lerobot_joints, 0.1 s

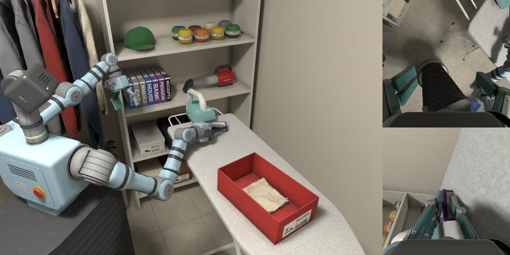R joints 35 18 91 -9 -58 99, 633 -401 910, 88 -39 -28, -35 -11 -93, 18. L joints 99 -13 17 25 -114 15, 520 17 1006, -8 -34 -94, -12 -93 35, 120. Torso joints 199. Camera -481 -766 1624, 78 36 -52, 40 -92 -3
{"right_j1.pos": 35.1, "right_j2.pos": 18.4, "right_j3.pos": 91.2, "right_j4.pos": -9.2, "right_j5.pos": -57.6, "right_j6.pos": 99.4, "right_grip.pos": 15, "left_j1.pos": 99.5, "left_j2.pos": -12.6, "left_j3.pos": 16.8, "left_j4.pos": 25.2, "left_j5.pos": -114.2, "left_j6.pos": 15.4, "left_grip.pos": 100, "t1.pos": 198.7}

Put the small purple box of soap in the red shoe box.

{"right_j1.pos": 33.8, "right_j2.pos": 18.6, "right_j3.pos": 93.2, "right_j4.pos": -9.0, "right_j5.pos": -58.7, "right_j6.pos": 99.5, "right_grip.pos": 15, "left_j1.pos": 100.4, "left_j2.pos": -12.6, "left_j3.pos": 14.7, "left_j4.pos": 25.1, "left_j5.pos": -113.1, "left_j6.pos": 14.9, "left_grip.pos": 100, "t1.pos": 198.7}
